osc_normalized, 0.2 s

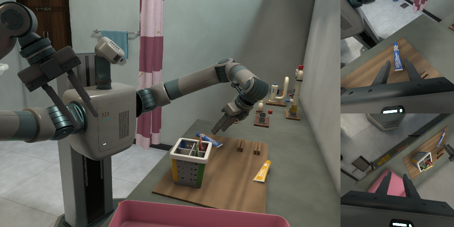R 428 -343 269, 32 38 -87, 28 84 47, 42. L 485 273 85, -57 12 -81, 21 98 0, 50. Base. Camera 980 -692 486, -59 75 -30, 77 63 4

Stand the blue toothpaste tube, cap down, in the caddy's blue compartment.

[0.000, 0.000, 0.000, 0.000, 0.000, 0.000, 0.34, 0.003, -0.001, -0.020, 0.000, 0.000, 0.000, 0.21, 0.000, 0.000, 0.000]
